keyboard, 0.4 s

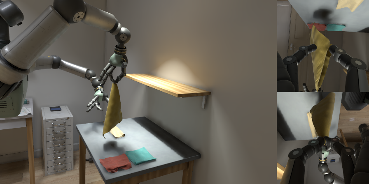R -106 178 1024, -12 97 21, -87 -1 -49, 0, tips 0 -5 143, 23 78 145, 0 6 147, -23 78 145. L -188 394 1196, 36 53 -77, 90 1 43, 26, tips 0 23 145, 23 -101 131, 0 -21 146, -23 -103 129. Base. Camera 560, 2 22 98, 100 -7 0

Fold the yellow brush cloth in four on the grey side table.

R> r1 w2 k1 q13
